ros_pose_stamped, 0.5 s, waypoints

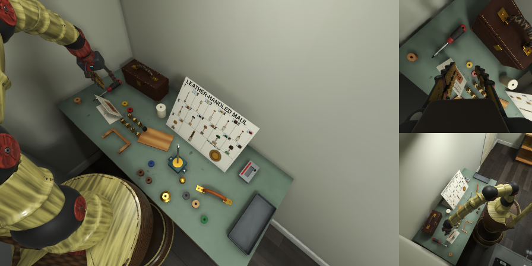R 630 232 173, 21 -7 -98, 41 -90 15, 52. Base. Camera 54 -276 886, 50 0 -87, 20 -97 12
pose: {position: {x: 0.6302, y: 0.2322, z: 0.1726}, orientation: {x: 0.970, y: 0.219, z: 0.094, w: 0.056}}
gripper: {position: 0.0522}
base: {forward: 0.0000, left: 0.0000, turn_left: 0.000}

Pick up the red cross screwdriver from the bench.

pose: {position: {x: 0.7106, y: 0.2783, z: 0.1289}, orientation: {x: 0.996, y: -0.083, z: -0.023, w: -0.015}}
